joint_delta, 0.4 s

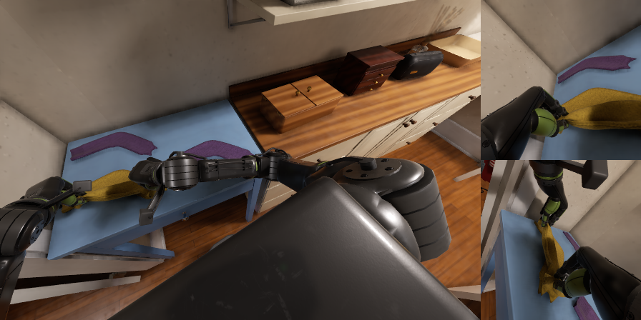R joints 38 13 -63 122 12 -80 39, 396 90 184, 22 17 -96, 76 59 28, 0, tips 14 36 125, 21 50 125, 4 50 126, -12 47 122, -27 49 110. L joints 19 46 -21 133 18 -91 49, 452 264 205, 20 4 -98, -96 -18 -21, 0, tips 14 -36 126, 23 -51 126, 4 -51 127, -12 -47 122, -28 -49 109. Torso joints 413. Base. Camera 80 -36 642, 46 -29 -84, -53 -85 0

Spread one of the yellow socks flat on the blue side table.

R484489488427471584494500t502521492i499488495m500494497l500500500 L467527529463517565486500t502477491i497512495m500508496r500500500l500500500 B500500500
